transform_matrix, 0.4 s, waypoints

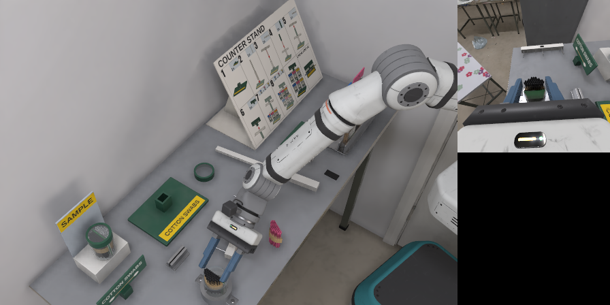R 338 710 859, -22 79 -58, 96 28 1, 48. Camera -90 989 1827, 53 -40 -75, -61 -79 -1
matrix: -0.169 0.960 -0.224 0.338 0.551 0.280 0.786 0.710 0.817 0.010 -0.576 0.859; gripper: 0.048

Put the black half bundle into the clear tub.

matrix: -0.155 0.962 -0.225 0.338 0.547 0.273 0.791 0.710 0.823 -0.001 -0.568 0.844; gripper: 0.063
